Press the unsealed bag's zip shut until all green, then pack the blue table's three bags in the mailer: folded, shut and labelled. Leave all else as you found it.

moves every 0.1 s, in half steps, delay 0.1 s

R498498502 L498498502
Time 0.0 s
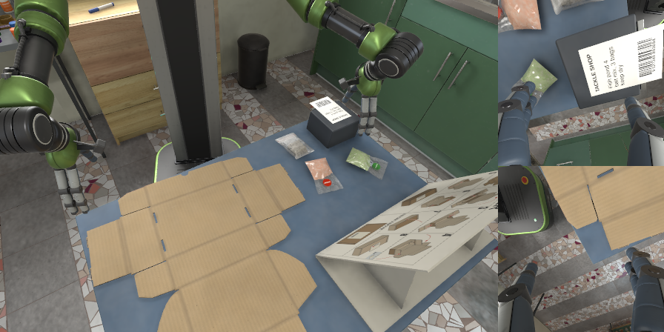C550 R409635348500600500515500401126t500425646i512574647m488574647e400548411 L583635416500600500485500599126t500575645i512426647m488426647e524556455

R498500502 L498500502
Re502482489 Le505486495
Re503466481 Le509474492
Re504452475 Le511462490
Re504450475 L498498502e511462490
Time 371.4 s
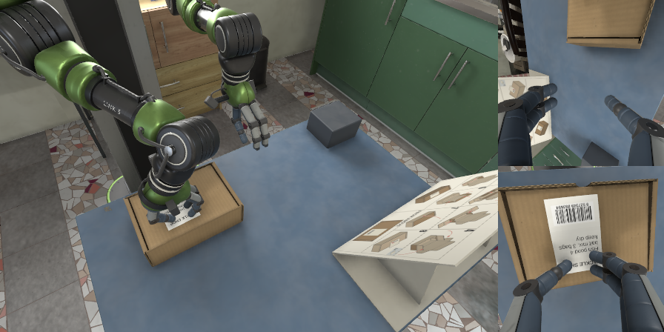C550 R467636329505598520586486549025t500478646i512520647m488520647e408562371 L505621372529583452457556571070t500544645i512457646m488457647e458573463

hold
hold
hold
hold
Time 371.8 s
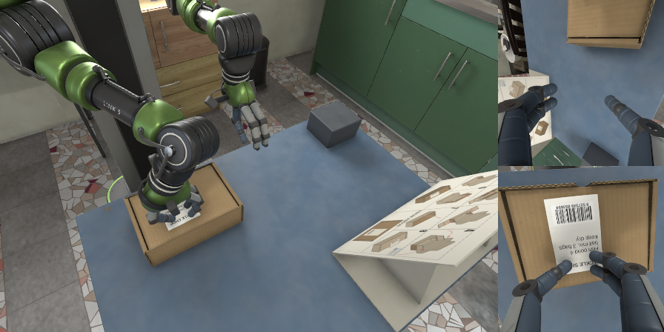C550 R467636329505598520586486549025t500478645i512520647m488520647e408562371 L505621372529583452457556571070t500544645i512457646m488457647e458573463

hold
hold
hold
hold
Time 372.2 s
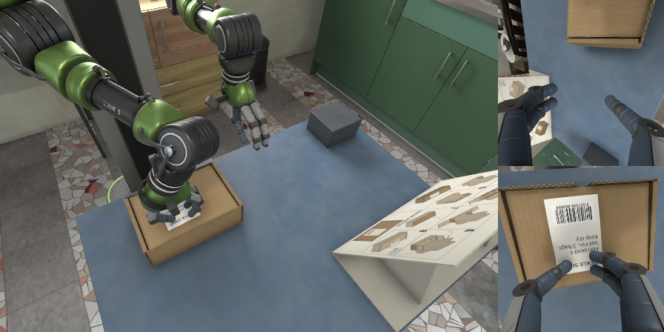C550 R467636329505598520586486549025t500478645i512520647m488520647e408562371 L505621372529583452457556571070t500544645i512457646m488457647e458573463

hold
hold
hold
Rt500492503
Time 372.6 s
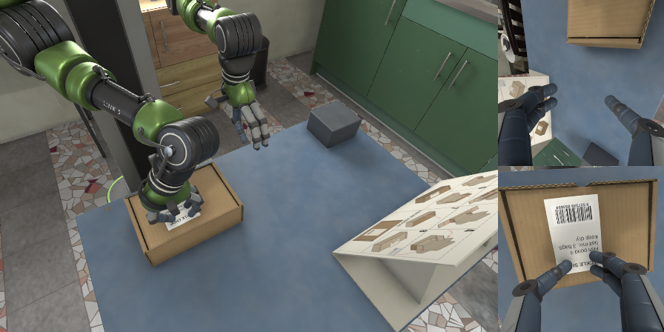C550 R467636329505598520586486549025t500478645i512520647m488520647e408562371 L505621372529583452457556571070t500544645i512457646m488457647e458573463

hold
hold
hold
hold
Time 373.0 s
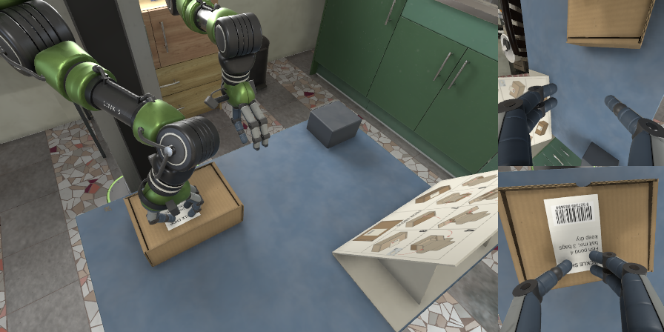C550 R467636329505598520586486549025t500478645i512520647m488520647e408562371 L505621372529583452457556571070t500544645i512457646m488457647e458573463

hold
hold
hold
hold
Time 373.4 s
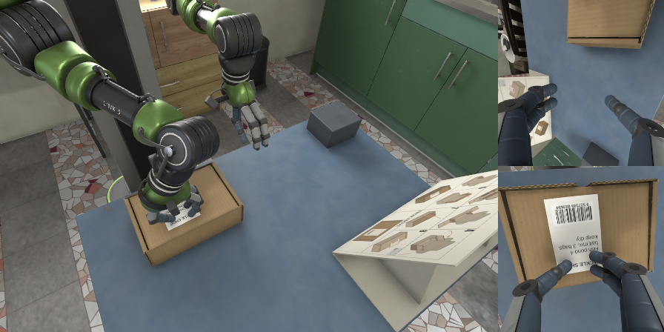C550 R467636329505598520586486549025t500478645i512520647m488520647e408562371 L505621372529583452457556571070t500544645i512457646m488457647e458573463

hold
hold
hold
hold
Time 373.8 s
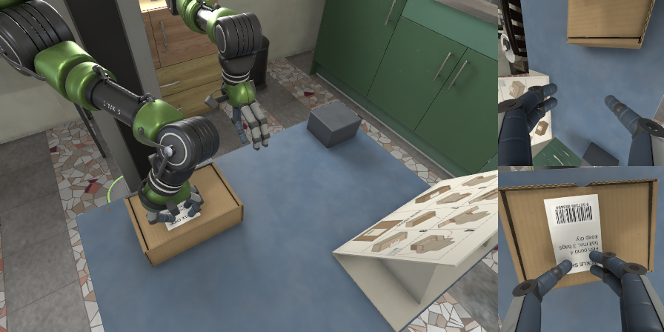C550 R467636329505598520586486549025t500478645i512520647m488520647e408562371 L505621372529583452457556571070t500544645i512457646m488457647e458573463

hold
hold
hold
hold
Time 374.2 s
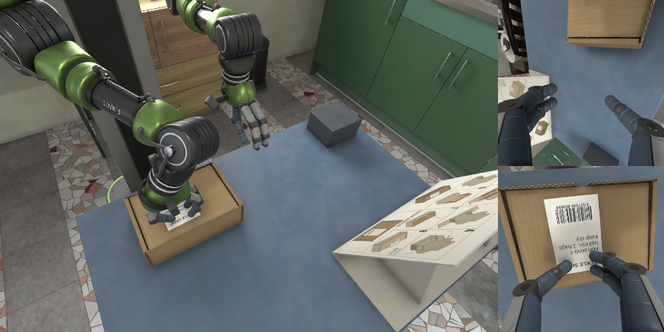C550 R467636329505598520586486549025t500478645i512520647m488520647e408562371 L505621372529583452457556571070t500544645i512457646m488457647e458573463

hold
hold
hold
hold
